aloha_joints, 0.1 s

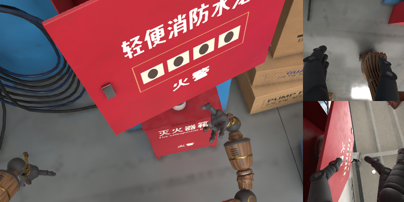R joints 15 64 91 31 78 12, 472 -458 395, -1 53 85, -100 -7 3, 56, tips 0 -38 145, 23 103 129, 0 36 147, -23 103 129. L joints -10 141 121 -48 57 -68, 435 370 137, 0 0 -100, 0 -100 0, 126, tips 0 76 145, 23 -74 147, 0 -74 147, -23 -74 147. Torso joints 425. Camera -59 -301 1929, 39 3 -92, -18 -98 -11
[-0.179, 2.460, 2.105, -0.830, 0.997, -1.180, 1.00, 0.000, 0.076, 0.145, 0.023, -0.074, 0.147, 0.000, -0.074, 0.147, -0.023, -0.074, 0.147, 0.255, 1.109, 1.585, 0.541, 1.354, 0.202, 0.44, 0.000, -0.038, 0.145, 0.023, 0.103, 0.129, 0.000, 0.036, 0.147, -0.023, 0.103, 0.129, 0.425]

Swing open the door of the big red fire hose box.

[-0.180, 2.460, 2.104, -0.830, 0.997, -1.181, 1.00, 0.000, 0.076, 0.145, 0.023, -0.074, 0.147, 0.000, -0.074, 0.147, -0.023, -0.074, 0.147, 0.339, 0.983, 1.447, 0.382, 1.342, 0.391, 0.44, 0.000, -0.037, 0.145, 0.023, 0.103, 0.129, 0.000, 0.036, 0.147, -0.023, 0.103, 0.129, 0.425]
